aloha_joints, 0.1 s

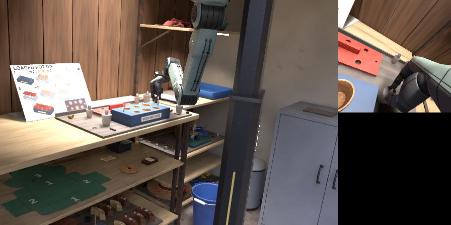R joints 58 21 93 12 -80 -19, 458 -491 89, 0 0 -100, 79 -61 0, 7, tips 20 37 148, 21 74 150, 8 52 89, -13 48 80. Torso joints 703. Base. Camera -223 1355 528, 29 -92 -25, -94 -32 8
[1.013, 0.370, 1.627, 0.214, -1.389, -0.334, 0.06, 0.020, 0.037, 0.148, 0.021, 0.074, 0.150, 0.008, 0.052, 0.089, -0.013, 0.048, 0.080, 0.703, 0.000, 0.000, 0.000]

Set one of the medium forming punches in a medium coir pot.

[1.013, 0.370, 1.627, 0.214, -1.389, -0.334, 0.02, 0.020, 0.041, 0.148, 0.021, 0.070, 0.150, 0.008, 0.052, 0.089, -0.013, 0.048, 0.080, 0.703, 0.000, 0.000, -0.001]
